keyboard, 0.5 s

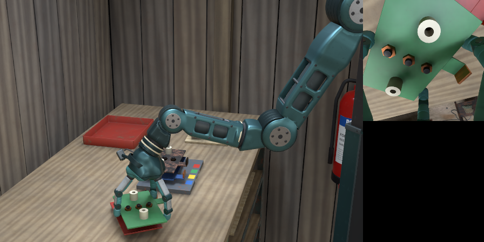R -91 647 1139, 0 100 0, 94 0 33, 124, tips 0 -79 152, 57 33 154, -57 33 153. Base. Camera 1555, 0 34 94, 100 0 0

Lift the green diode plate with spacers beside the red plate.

> a1 f21 s1 q1 l1 x15
